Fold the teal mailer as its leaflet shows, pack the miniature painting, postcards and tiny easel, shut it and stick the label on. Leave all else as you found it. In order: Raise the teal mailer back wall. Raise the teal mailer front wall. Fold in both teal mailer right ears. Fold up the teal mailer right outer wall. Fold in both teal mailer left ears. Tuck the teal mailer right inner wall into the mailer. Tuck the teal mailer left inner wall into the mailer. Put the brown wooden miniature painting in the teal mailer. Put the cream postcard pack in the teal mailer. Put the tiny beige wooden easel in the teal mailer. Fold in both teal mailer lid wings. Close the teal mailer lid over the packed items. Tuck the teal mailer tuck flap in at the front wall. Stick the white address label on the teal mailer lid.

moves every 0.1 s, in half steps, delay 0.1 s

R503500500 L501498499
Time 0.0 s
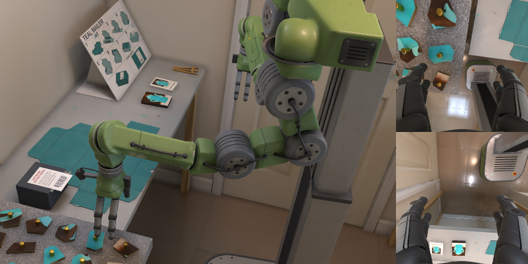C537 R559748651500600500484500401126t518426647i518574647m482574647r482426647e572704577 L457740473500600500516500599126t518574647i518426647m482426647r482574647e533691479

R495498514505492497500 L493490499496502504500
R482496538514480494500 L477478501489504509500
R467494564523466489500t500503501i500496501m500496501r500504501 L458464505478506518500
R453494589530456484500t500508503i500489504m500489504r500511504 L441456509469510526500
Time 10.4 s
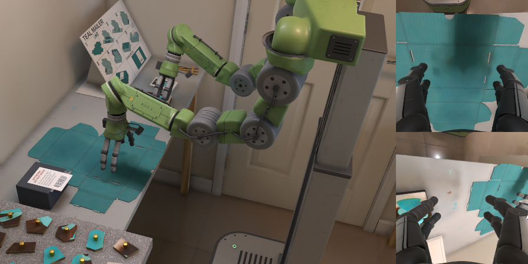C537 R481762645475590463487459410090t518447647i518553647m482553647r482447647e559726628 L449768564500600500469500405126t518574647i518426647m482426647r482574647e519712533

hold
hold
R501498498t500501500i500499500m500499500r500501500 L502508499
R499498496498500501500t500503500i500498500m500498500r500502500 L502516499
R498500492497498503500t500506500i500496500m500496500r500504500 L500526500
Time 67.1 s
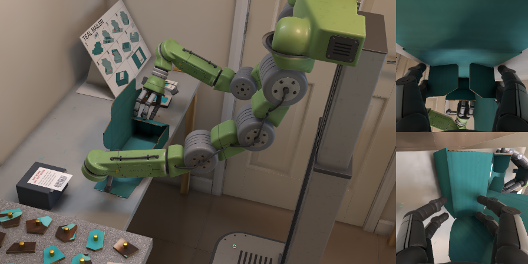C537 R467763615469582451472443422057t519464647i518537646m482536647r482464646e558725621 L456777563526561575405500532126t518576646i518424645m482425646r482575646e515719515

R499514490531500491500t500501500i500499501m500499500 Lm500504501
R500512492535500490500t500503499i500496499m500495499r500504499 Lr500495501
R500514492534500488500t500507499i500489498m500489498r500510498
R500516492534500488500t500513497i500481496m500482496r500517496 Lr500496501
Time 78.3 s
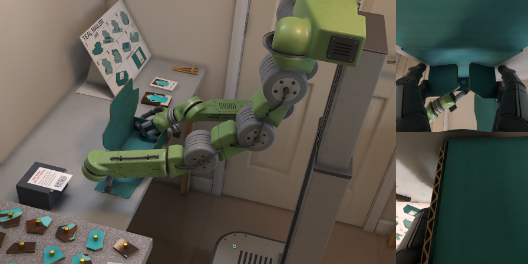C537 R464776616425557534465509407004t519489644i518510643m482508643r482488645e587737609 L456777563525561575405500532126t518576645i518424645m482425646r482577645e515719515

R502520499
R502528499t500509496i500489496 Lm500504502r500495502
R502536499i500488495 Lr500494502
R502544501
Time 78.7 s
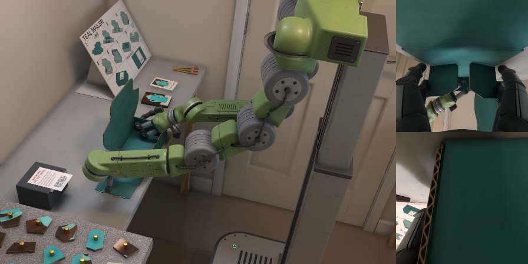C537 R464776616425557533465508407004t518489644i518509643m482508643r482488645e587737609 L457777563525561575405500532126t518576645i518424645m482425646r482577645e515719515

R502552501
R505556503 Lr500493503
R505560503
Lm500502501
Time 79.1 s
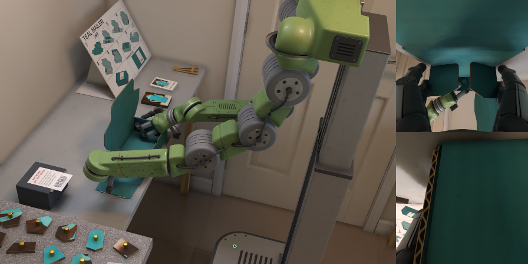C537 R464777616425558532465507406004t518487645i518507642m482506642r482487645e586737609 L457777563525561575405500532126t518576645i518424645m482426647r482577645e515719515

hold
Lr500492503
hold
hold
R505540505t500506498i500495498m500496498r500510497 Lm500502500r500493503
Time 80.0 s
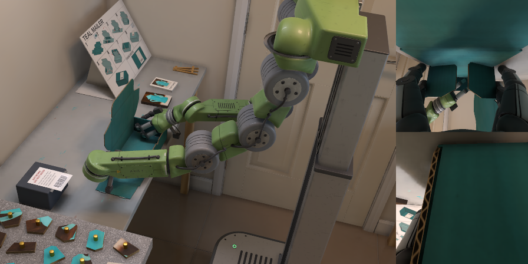C537 R464777615426560531467508406007t518484646i518508643m482506642r482483646e587737609 L456777563525561575405500532126t518576645i518424645m482422644r482574647e515720515

R503484503494494510500 Lm500507503r500496502
R507490502494494508500t500502499 Lr500497502
R506496500493494506500t501499501i500507504m500506505r500498501 Lm500506503
Rt501502499i500503502m500505503r500503499 Lm500507503r500497501
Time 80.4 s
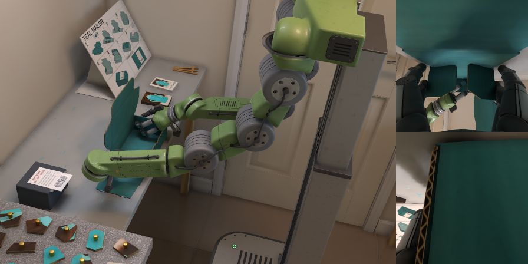C537 R464775616423558527469503405012t518482646i518510643m482507642r482482646e589737610 L456777563525561575405500532126t518576645i518424645m482423645r482574647e516720515

R502502499t500506498i500496499m500499500r500509497
Rt500509496i500487494m500491496r500513495
R502504499t500508497r500512496 Lr500498500
R502502499t500508498i500490496
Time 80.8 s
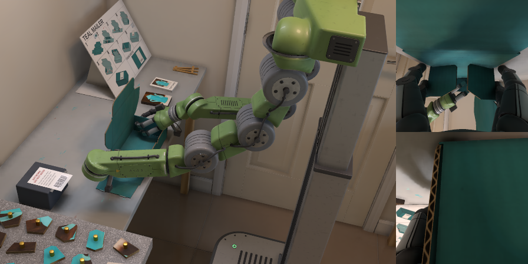C537 R464775616422557525470502405012t518483646i518511644m482508643r482483645e589737610 L456777563526561575405500532126t518576645i518424645m482424645r482574647e515719515

Ri500496499m500497499r500510497
Rm500497499
Lm500507502r500499500
Rm500496498
R504502499t500506497 Lm500507503r500500501
R504506499 Lr500500501
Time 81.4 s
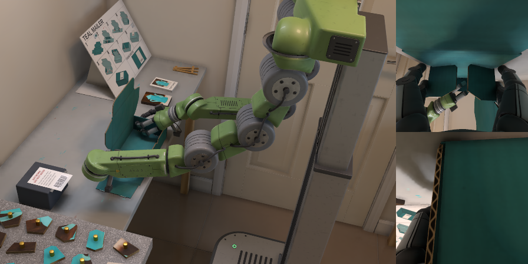C537 R464775616422557526470502405006t519485646i518506643m482506643r482485645e589737610 L456777563526561575405500533126t518576645i518424645m482424645r482575646e515719515

R504512499501498504500
R504520501
R504528501500496506500
R505534503500496508500
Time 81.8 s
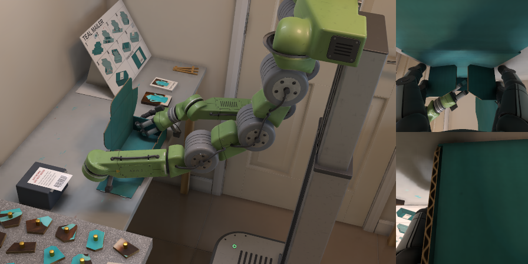C537 R464776616422557526469502405005t518485645i518506643m482506643r482485646e589737610 L457777563526561575405500532126t518576645i518424645m482424646r482576646e515719515

R507540504502498508500 Lm500508503
R508548506503498512500
R508552508504498513500
R509558510506498513500 Lr500497501
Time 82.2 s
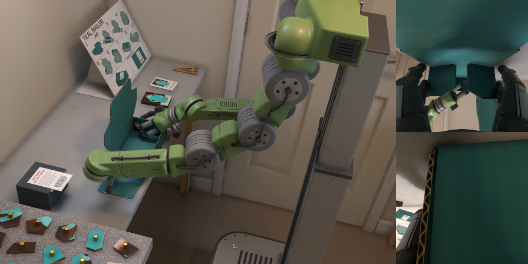C537 R463776615422557525470502405005t518484645i518505642m482506643r482484646e588737610 L457777563526561575405500532126t518576645i518424645m482424646r482577646e515719515

hold
R511564509497502511500
Lr500496501
Lm500509502
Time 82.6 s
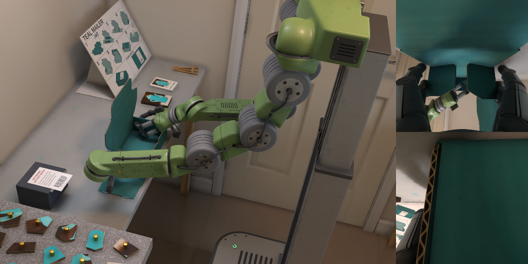C537 R463776615420555526473505404005t519484645i518505643m482505642r482483646e588737609 L458777562525561575405500532126t518576645i518424645m482424646r482576645e515720515

hold
Lm500509503
hold
R511560511t500503499i500499500m500499500r500506498 Lm500509504
R511552511494504508500t500499500i500499500m500499500r500501500
R509538510495502505500i500501500m500501500r500499500 Lm500510504
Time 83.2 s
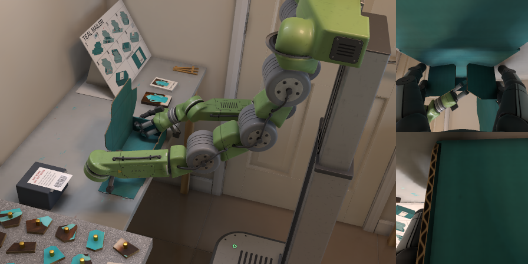C537 R463776615421555525472504404006t519484645i518506643m482505643r482483646e588737610 L457777563525561575405500532126t518576645i518424645m482423645r482575645e515720515

R509520510497498503500t500499500i500502500m500502500r500498500 Lr500498502
R505502511500496506500
R503490512503496510500 Lm500511504
R502486508t500502499r500502499
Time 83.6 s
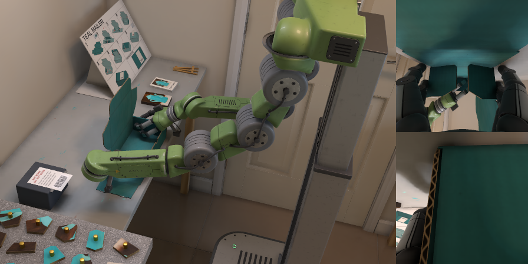C537 R463776616424560523472502404012t519480646i518508643m482507643r482480646e588736610 L456777563526561575405500532126t518576645i518424645m482425646r482577646e515720515

R503490503502496508500
Rt500502499i500498499 Lm500508503
Rt500502499 Lm500507503r500495502
Ri500497499r500502500 Lm500506502r500494502
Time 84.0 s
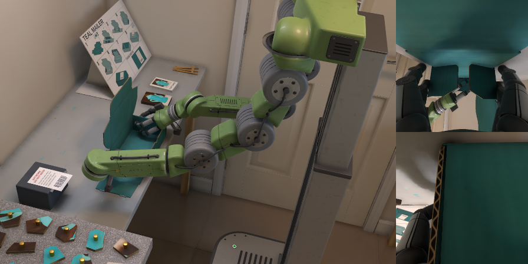C537 R463775616422558523474502404012t519481645i518510644m482507643r482480646e589736610 L456777563525562575405500532126t518576645i518424645m482427647r482578645e515720515

R502500501i500496498
R502504501 Lm500505501r500494502
R502512501499498504500 Lr500494502
R503518503i500496498 Lm500504501r500494502
R504526505499500504500i500496498r500502499 Lr500494502
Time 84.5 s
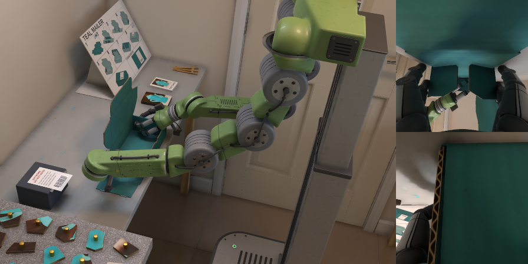C537 R463776616421557522474501404011t519481645i518509643m482507643r482481646e590736610 L456777563526562575405500532126t518576645i518424645m482426646r482576645e515720515

R502534508t500502500 Lm500504502
R504538507500498506500i500496499r500502499
R505540509 Lm500504502
R505540511502500508500t499501500i500503503m500503502r500504499
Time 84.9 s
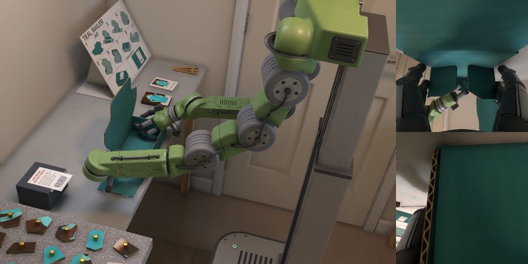C537 R463776616421558522473500404010t519481645i518507642m482507643r482481646e588736610 L457777563526561575405500532126t518576645i518424645m482425646r482575646e515719515

Rt499504499i500500501m500498501r500509498
Rt500513495i500488495m500487494r500520492
Rt500523489i500474484m500472483r500534482 Lm500504501
Rt500529485i500467477m500468477r500541475 Lr500497501
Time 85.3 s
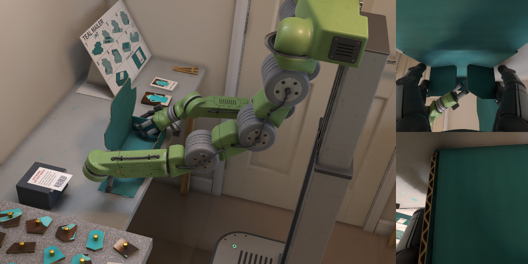C537 R463777616423560521473499404008t518482645i518506643m482505643r482483645e588736610 L457777563525561575405500532126t518576645i518424645m482424646r482574646e515719515

Rt500527486i500470479m500470478r500539476 Lr500498501
Rt500527485 Li500501501
Rm500470478r500539476 Lm500507503r500500501
Li500502502
Lm500508503
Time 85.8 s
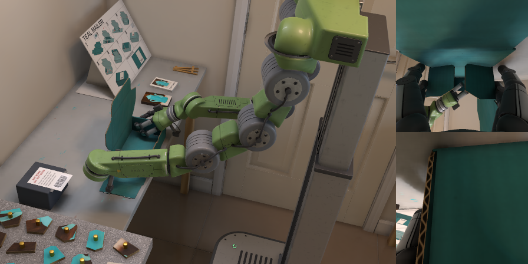C537 R463777616423560521473499404003t518483645i518502641m482503642r482485645e587736609 L457777563525562575405500532126t518576645i518422645m482422645r482574647e515720515

Li500503502r500499500
Li500504501m500509503
Lm500509504r500500499
Li500504501m500509504
Lm500510504
Lr500501500
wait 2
R508526512506496513500t500514494i500485491m500484490r500521490 Lm500510503
R507518510506494513500t500501500i500499500m500499500r500501500
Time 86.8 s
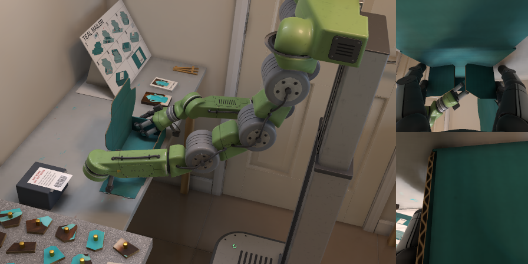C537 R463777615423560521473499404003t518483645i518502641m482503642r482485645e587736609 L457777563526562575405500533126t518576645i518424646m482423645r482576646e515719515

R508504508506494513500t500499500i500501500m500501500r500499500 Lm500511503
R510490506503492512500t500499500i500501500m500502500 Li500503501m500510503
R509480502502490514500t500499499i500502499m500503500r500501499 Lm500508503
R511472501t500500499r500502499 Li500499500
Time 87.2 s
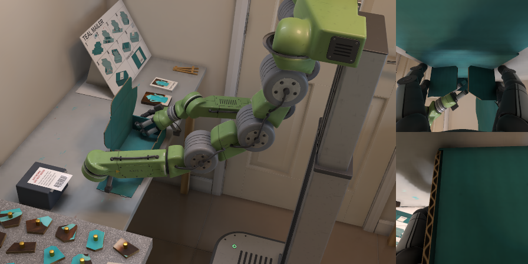C537 R463776616422559522474501403008t518480646i518504642m482504642r482480646e589736610 L456777563526561575405500532126t518576645i518426646m482427646r482577645e515720515

R513468501503496510500 Li500498499
R512470499505500509500 Li500498499m500506502
R510476497r500502499 Li500498499r500495502
R508486500503500503500r500502499 Lm500505502
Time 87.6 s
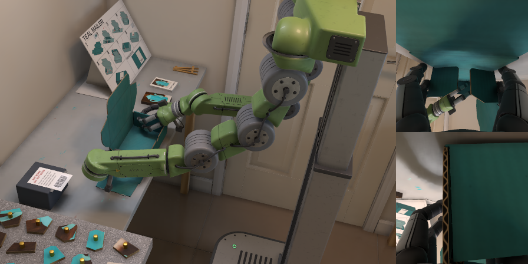C537 R465770616418554521476502403013t518479645i518508643m482507643r482480646e593736610 L456777563526561575405500533126t518576645i518426646m482427646r482579644e515719515

R504492501i500497498 Li500499500r500494503
Ri500496498r500502499 Lm500505502
Ri500495498 Lr500494502
Lr500493502
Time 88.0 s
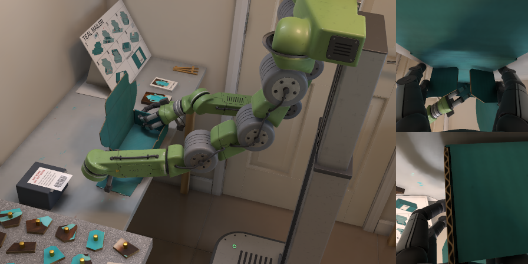C537 R466768616418552522476503403012t518479645i518508642m482507643r482481645e595736610 L456777563526561575405500533126t518576645i518424646m482425646r482578645e515719515

Ri500495498 Lm500505502
Lr500493503
R502498501
Ri500496498
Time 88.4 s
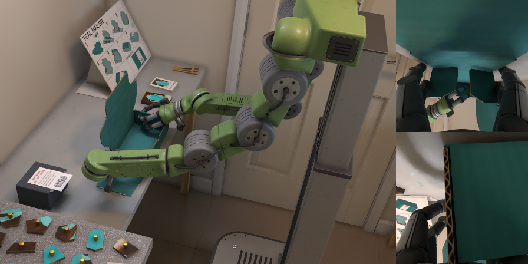C537 R466768616418552522476502403011t518479645i518506642m482507643r482481645e595736610 L456777563526561575405500533126t518576645i518424646m482425646r482577645e515719515

Lr500493503
Ri500495498r500501500
Lm500505502r500493503
hold
Lr500492503
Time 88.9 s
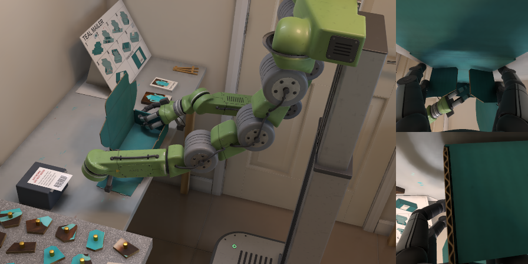C537 R466768616418552522476502403010t518479645i518505642m482507643r482481645e595736610 L456777563526561575405500532126t518576645i518424646m482424646r482576645e515719515

Rt500498502i500506504m500512504r500497502
R501502502t500501502i500509505
R500506500m500508503
R500510500499500498500t500505500i500504501m500500501r500499500
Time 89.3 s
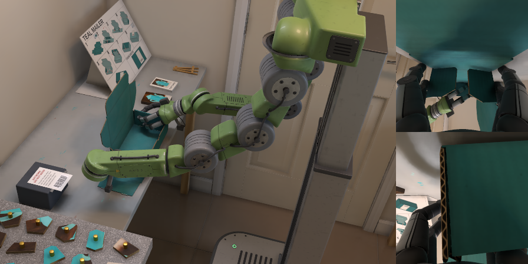C537 R466768616418552522476502403016t518478647i518511645m482515646r482479646e595736610 L456777563526561575405500532126t518576645i518424646m482425646r482574646e515719515

R499512498499498496500t500507497i500488495m500489496r500511496
R499514498497498497500t500518492i500472486m500474488r500528488 Li500501500r500495502
R499514498497498497500t500528485i500460474m500463477r500540478
R501516498497500497500t501528485i500466476m500469478r500539476 Li500502501
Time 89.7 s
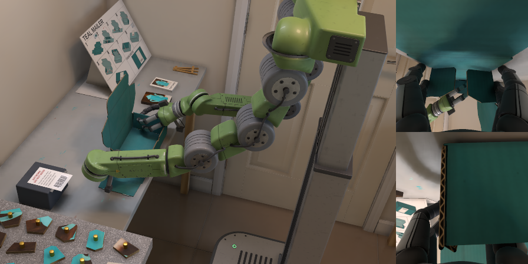C537 R466771616419554521477502403007t518483645i518506644m482506643r482484645e594736610 L456778563526562574405500532126t518576645i518423645m482424646r482574646e515719515

R501518498499500496500i500470479m500472481 Li500503501r500497501
R501518498m500473481
R501518498499498498500t500525486 Li500504502m500507503r500498501
R504518499 Li500505502r500498501
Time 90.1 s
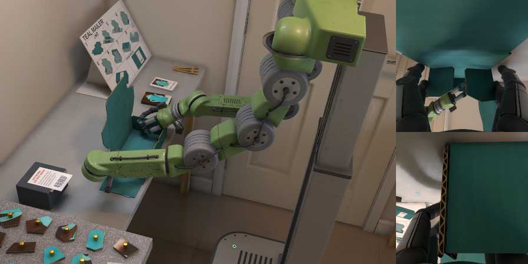C537 R465774616419556520477501403002t519485644i518504642m482503641r482485644e592736610 L457778563526562574406501533126t518576645i518422644m482423645r482574647e515719515

R504522499 Li500506502m500508503r500498501
Li500506502r500498501
R504522501i500469477m500472480 Li500505502
hold
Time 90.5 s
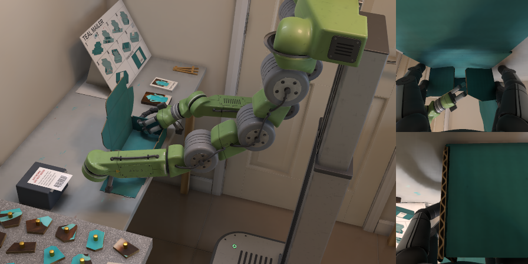C537 R465774616419555520477501403002t518485644i518504642m482503641r482485644e592736610 L457777562526561574406501533126t518576645i518424645m482424646r482575646e515719515

hold
L503498503499492502500t500504498i500501500m500503500r500502498
L509496502497484503500t500502499i500502501m500504501r500501499
L509496495495484504500t500504498i500498499m500500499r500504497
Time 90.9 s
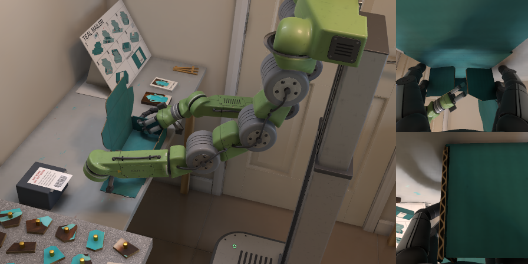C537 R465774616419555520477501403002t518485644i518504642m482503641r482485644e592736610 L458777562522563575404501528126t518578644i518425645m482424645r482577645e519721515

L503494487491490505500t500498501i500501500m500505502r500498500
L497492474489494505500i500499500r500497501
L492490465489498505500t500493503i500501501m500506502r500499501
L490492465491500505500t500494502i500504501m500502501r500499501
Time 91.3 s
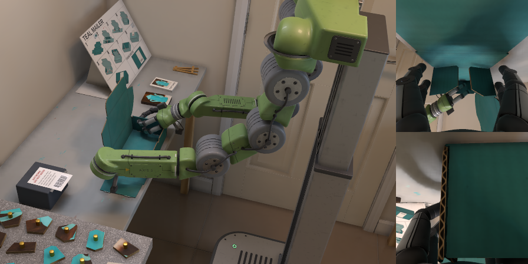C537 R465774616419555520477501403002t518485644i518504642m482504641r482485644e592736610 L458776558517568571403499523126t518577645i518424645m482427646r482576644e523723514

L491494475492500502500t500495501i500506501m500503500r500494502
L494496487492498502500i500504501m500504500r500490502
L499496496t500496500i500506501m500504500r500490502
L501498502495500504500t500491500i500505500m500504500
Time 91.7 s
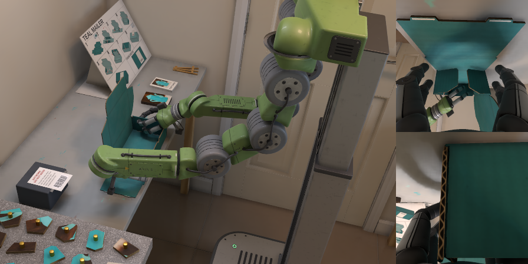C537 R465774616419555520477501403002t518485644i518504642m482504641r482485644e592736610 L456775553514573567403498523124t518570647i518430647m482433647r482568647e524722513

L501500502t500494500i500507500m500506500r500493500
L500500500496500501500t500491500i500510500r500490500
L500500500496500501500t500492500i500511500m500506500r500489500
L499500502497500503500t500493500i500510500m500509500r500491500
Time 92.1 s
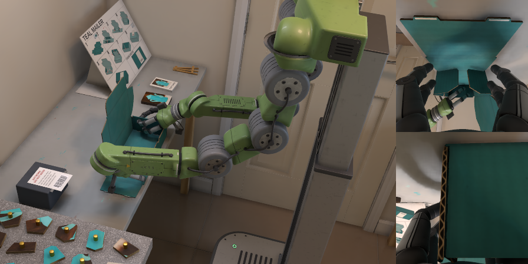C537 R465774616419555520477501403002t518485644i518504642m482503641r482485644e592736610 L456775553513575565403497523105t518560647i518439647m482439647r482559647e525722514

Lt500494500i500505500m500511500
L501500502498500501500t500495500i500504500m500511500r500496500
L501500502498500501500t500494500i500507500m500505500r500494500
L501500502499498502500t500493500i500511500m500504500r500490500
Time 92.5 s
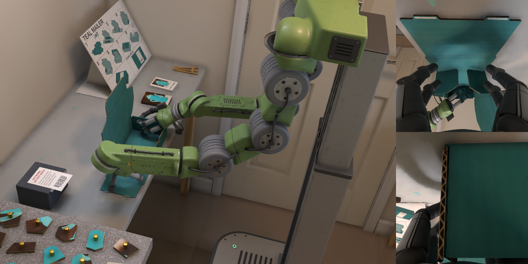C537 R465774616419555520477501403002t518485644i518504642m482504641r482485644e592736610 L456775553512576564403496523089t518552647i518447647m482450647r482552647e525723514

L501502502t500492500i500511500m500506500r500489500
L503502510t500493500i500510500m500511500r500489500
L503502520501500502500t500493500i500506500m500511500r500494500
L506504536t500494500i500505500m500511500r500495500
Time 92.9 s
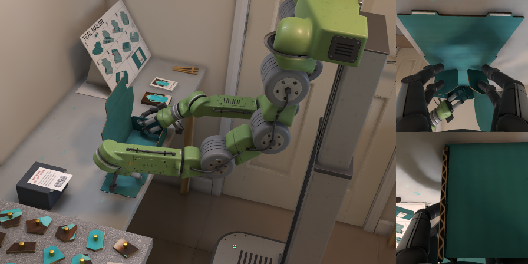C537 R465774616419555520477501403002t518485644i518504642m482503641r482485644e592736610 L457775555510576564403495522066t518542647i518460647m482460647r482539647e527723515

L507504548501500502500i500505500m500505500r500495500
L510504549t500496500i500505500m500504500
L510504545t500498500i500503500
L509504539t500493499i500509498m500509498r500491498
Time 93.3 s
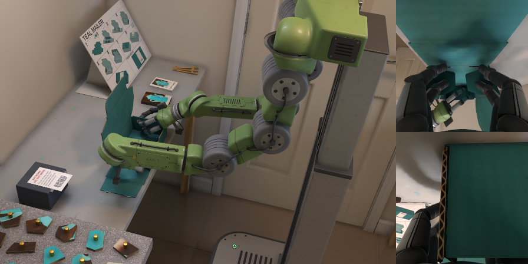C537 R465774616419555520477501403002t518485644i518504642m482503641r482485644e592736610 L459776564510576564403494522057t518538647i518465647m482466647r482535647e529724517

L506502536t500499500i500499500m500498500r500502500
L505498526m500495500
L503488512498498501500t500499500i500498501m500494501r500505501
L502462499492498502500t500498500
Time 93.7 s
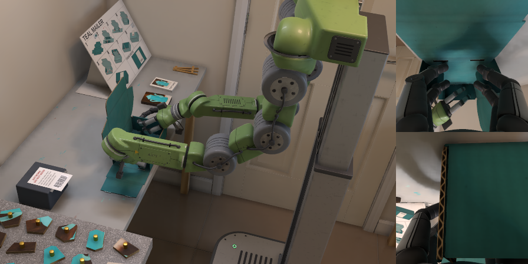C537 R465774616419555520477501403002t518485644i518504642m482504641r482485644e592736610 L460776570510576564403494522054t518535647i518466647m482467646r482533646e530725519

L502438493488500503500t500497500i500503500m500502500r500498500
L504436491487500504500t500497499i500505499m500505499r500495499
L503446495482500503500t500488497i500517496m500518496r500482496
L503466512478500504500t500478493i500532489m500532489r500468489
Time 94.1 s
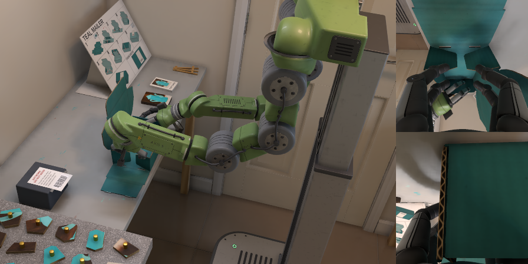C537 R465774616419555520477501403002t518485644i518504642m482504641r482485644e592736610 L461764568507582557403493521046t518531646i518470646m482469646r482531646e531723520

L506484529474500505500t500468487i500543479m500543479r500457479
L512494549470500504500t500473489i500535482m500535482r500465482
L515496562468500505500t500511507i500482510m500484509r500516509
L513500563466500505500i500479511r500517509
